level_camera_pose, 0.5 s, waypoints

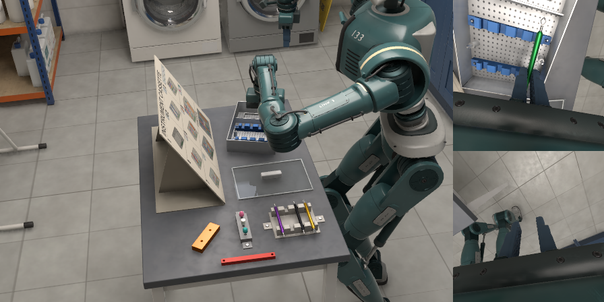R 161 1017 1970, 1 100 0, 18 0 98, 26. L 66 1083 1553, 1 100 0, 99 -1 -17, 7. Base. Camera 1968, -3 60 80, 100 5 0
R540754742501600500518500598026 L516771638501600500599499483007 B500500500

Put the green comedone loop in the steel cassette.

L517779638500600500598500482000
